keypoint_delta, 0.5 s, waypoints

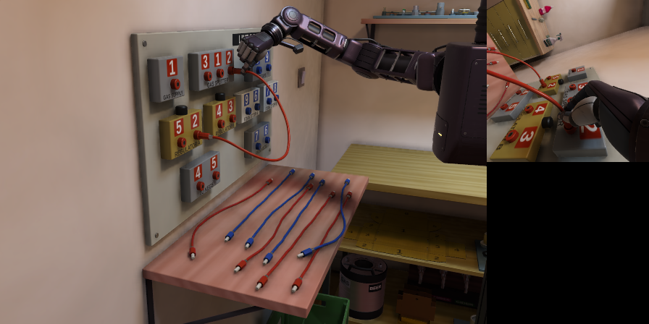R 0 132 1246, -56 83 0, -37 -25 -90, 0, tips 17 35 105, 15 42 105, 6 38 53, -8 36 47, -18 35 43. Base. Camera 547, 0 30 95, 100 0 0

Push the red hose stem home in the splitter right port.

R498502500497499502497499502t500528486i505473484m500500500r500500500l500499500
